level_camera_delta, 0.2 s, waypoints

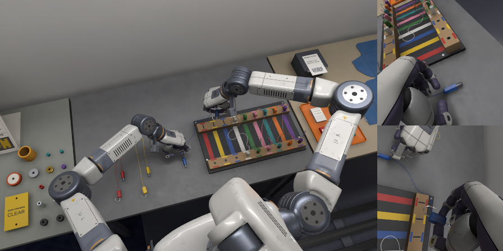R 116 969 551, 26 96 2, -95 26 16, 4, tips 18 33 106, 18 60 108, 7 44 66, -10 42 59, -21 41 53. L -42 1088 416, 5 95 -31, -97 -3 -25, 9, tips 17 -30 106, 17 -65 108, 7 -43 74, -10 -40 66, -21 -39 60. Base. Camera 1936, 0 89 45, 100 0 0

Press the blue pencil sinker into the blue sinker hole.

R500500499499499500497t500501499i501496498m500500500r500501499l500500500 L501502500500499500501t499501500i500500500m500500500r500500499l500500500 B500500500
